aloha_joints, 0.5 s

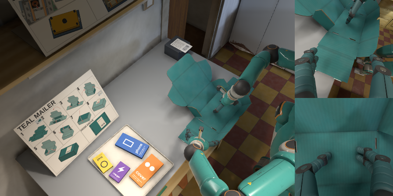R joints 85 29 -71 109 -123 97 3, 433 6 861, 32 -5 -95, 1 -100 5, 60, tips 0 -39 145, 12 38 147, -12 38 146. L joints 69 100 -82 120 -34 31 -167, 387 241 896, 18 -72 -67, -95 -31 8, 126, tips 0 75 145, 12 -74 147, -12 -74 147. Torso joints 456. Base. Camera 175 858 2008, 41 -45 -80, -75 -66 -1
[1.203, 1.738, -1.428, 2.102, -0.599, 0.538, -2.908, 1.00, 0.000, 0.075, 0.145, 0.012, -0.074, 0.147, -0.012, -0.074, 0.147, 1.491, 0.514, -1.244, 1.902, -2.152, 1.691, 0.054, 0.48, 0.000, -0.039, 0.145, 0.012, 0.038, 0.147, -0.012, 0.038, 0.146, 0.456, 0.000, 0.000, 0.000]

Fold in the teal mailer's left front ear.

[1.180, 1.795, -1.462, 2.197, -0.741, 0.402, -2.891, 1.00, 0.000, 0.075, 0.145, 0.012, -0.074, 0.146, -0.012, -0.074, 0.147, 1.477, 0.510, -1.260, 1.890, -2.168, 1.671, 0.051, 0.52, 0.000, -0.046, 0.147, 0.012, 0.038, 0.147, -0.012, 0.035, 0.148, 0.455, 0.000, 0.000, 0.000]
